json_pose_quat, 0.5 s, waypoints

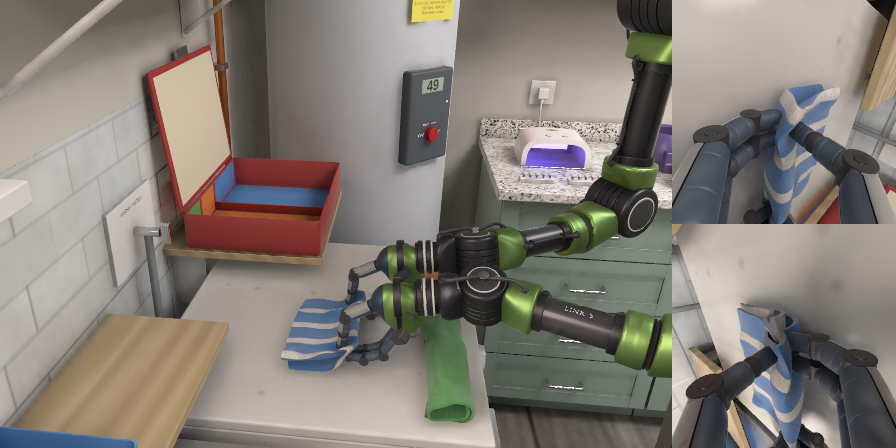R 571 -32 37, 67 0 -74, -74 1 -67, 7, tips 0 -13 143, 12 11 144, -12 11 144. L 572 99 37, 67 0 -74, 74 0 67, 6, tips 0 13 144, 12 -10 145, -12 -10 145. Base. Camera 501 888 628, 11 -90 -42, -99 -13 1
{"right": {"position": [0.571, -0.032, 0.037], "rotation": [0.255, -0.656, 0.663, -0.253], "gripper": 0.007, "thumb": [0.000, -0.013, 0.143], "index": [0.012, 0.011, 0.144], "middle": [-0.012, 0.011, 0.144]}, "left": {"position": [0.572, 0.099, 0.037], "rotation": [0.254, 0.661, 0.659, 0.252], "gripper": 0.006, "thumb": [0.000, 0.013, 0.144], "index": [0.012, -0.010, 0.145], "middle": [-0.012, -0.010, 0.145]}, "base": [0.000, 0.000, 0.000]}

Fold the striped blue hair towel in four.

{"right": {"position": [0.566, -0.032, 0.034], "rotation": [0.266, -0.652, 0.659, -0.265], "gripper": 0.000, "thumb": [0.000, -0.007, 0.141], "index": [0.012, 0.007, 0.143], "middle": [-0.012, 0.007, 0.143]}, "left": {"position": [0.567, 0.100, 0.034], "rotation": [0.267, 0.656, 0.655, 0.263], "gripper": 0.000, "thumb": [0.000, 0.009, 0.142], "index": [0.012, -0.009, 0.145], "middle": [-0.012, -0.009, 0.145]}}
